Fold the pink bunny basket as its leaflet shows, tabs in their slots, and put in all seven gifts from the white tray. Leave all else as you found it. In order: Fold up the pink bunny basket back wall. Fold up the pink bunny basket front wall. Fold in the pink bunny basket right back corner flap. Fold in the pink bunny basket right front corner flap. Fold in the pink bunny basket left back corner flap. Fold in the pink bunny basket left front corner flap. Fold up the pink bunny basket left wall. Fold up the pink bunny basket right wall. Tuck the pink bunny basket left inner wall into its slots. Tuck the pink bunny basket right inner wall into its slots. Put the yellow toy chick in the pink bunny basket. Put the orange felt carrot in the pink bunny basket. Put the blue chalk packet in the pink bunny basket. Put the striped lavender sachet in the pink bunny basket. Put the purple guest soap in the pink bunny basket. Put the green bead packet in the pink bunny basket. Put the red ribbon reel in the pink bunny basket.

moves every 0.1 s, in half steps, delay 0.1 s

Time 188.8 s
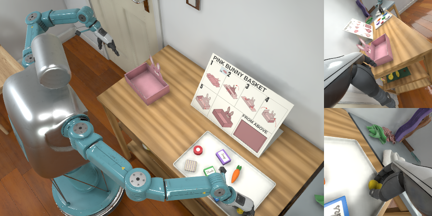C556 R554813335501600499592499460024t516530624i521571625m504567626e459756341 L406787541499600500413499549072t515512623i516394623m507456575e317751563

R495430509500496500500
R474434539500482500500
R452450574500466500500
R438468598500456500500t500508498m500494498
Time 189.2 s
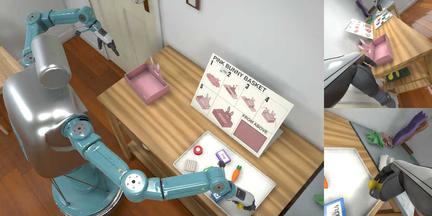C556 R552801338501600499594498465024t516530624i521571625m504567626e456753338 L406787541499600500413499549072t515512623i516394623m507456575e317751563

R431482611500450500500t500509498
R425492615502448501500t500511497i500495499e464502471
R425492617501448503500m500493497e474504479
R426490617501448503500t500511497e484502485
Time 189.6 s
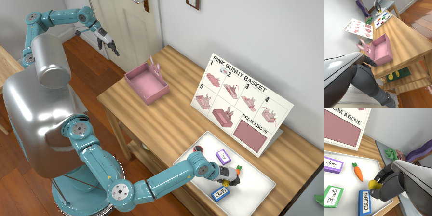C556 R538796360503600499600497499023t516531624i521571625m504567626e446752330 L406787541499600500413499549072t515512623i516394623m507456575e317751563

R425490617501448503500e492500493
R425492617501448503500
R426494617501448503500
R426492619503448503500
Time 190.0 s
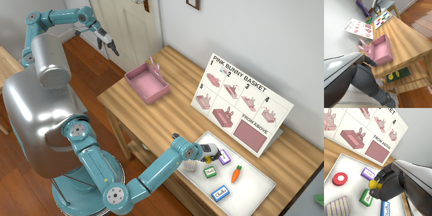C556 R523794384502600499594498535023t516531624i521571625m504567625e444752329 L406787540499600500413499549072t515512623i516394623m507456575e317751563

R424492618501448503500
R426496617502448501500
R426500617502448501500
R426500617501448503500
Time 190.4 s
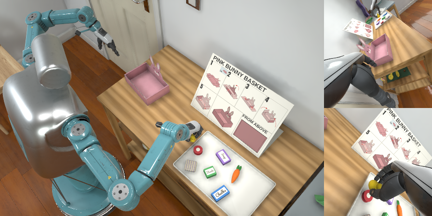C556 R507792409502600500574498567023t516531624i521571625m504567625e449752332 L406787541499600500413499549072t515512623i516394623m507456575e317751563

R426498617501448503500
R427500615502448501500t500509498i499496499e555492558
R425500615502448501500t499507498i500497499m500495498e556488571
R425498615500450500500t500509498m500494498e558496583
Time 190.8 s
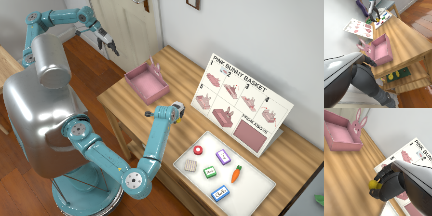C556 R492792434501600501544498590023t516531624i521571625m504566625e460752343 L406787541499600500413499549072t515512623i516394623m507456575e317751563

R427500615499450502500t500511497i500496499e556498593
R428500614502450501500t500509498i500497500e550498599
R426500613502450501500t499508498m501495498e543498609
R422504611502448501500t499509498m501494498e535502619
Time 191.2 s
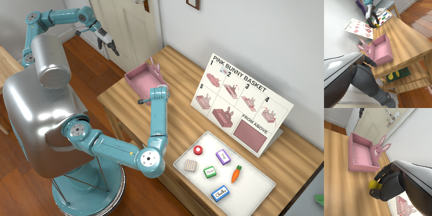C556 R476792458501600501508499600023t516530624i521571625m503566625e472750362 L406787541499600500413499549072t515512623i516394623m507456575e317751563

R420508611502448501500t499508498e526504622
R416514605502450501500
R415520602500450500500t500510497i499496499
R413522601500450500500t500511497i499495499
